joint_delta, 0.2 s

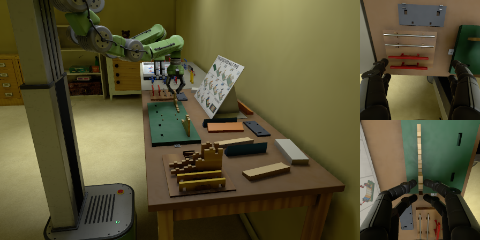R joints -40 27 32 39 139 122 -2, 493 158 880, -2 0 -100, -100 -1 2, 13, tips 19 -14 146, 18 15 146, -18 15 146, -18 -14 146. L joints 25 -26 78 59 57 -144 123, 422 360 927, 0 0 -100, 1 -100 0, 126, tips 18 74 147, 18 -74 147, -18 -74 147, -18 74 147. Torso joints 746. Base. Camera 307 -1208 1259, 14 92 -37, 99 -15 0

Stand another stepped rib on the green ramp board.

R506470551513466556478506t500497501i500503500m500503500r500497500 L500499501501500500500500 B500500500
